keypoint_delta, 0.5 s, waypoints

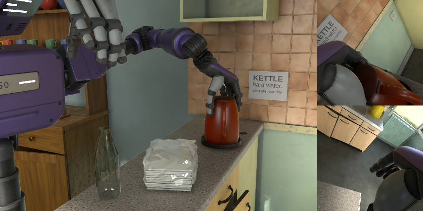R -169 61 865, 0 100 0, 72 0 -70, 168, tips 26 -19 216, 37 182 218, 7 183 219, -22 184 213, -49 181 180. L 297 381 1538, 0 100 0, -86 0 -51, 133, tips 28 -2 218, 36 -161 220, 6 -162 220, -22 -156 213, -48 -160 190. Camera 552, -1 23 97, 100 2 0

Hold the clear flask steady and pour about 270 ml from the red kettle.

R499500499501500501501499501 L497494498496501556506500445t499480501i499511501m501508500r500500500l500500500
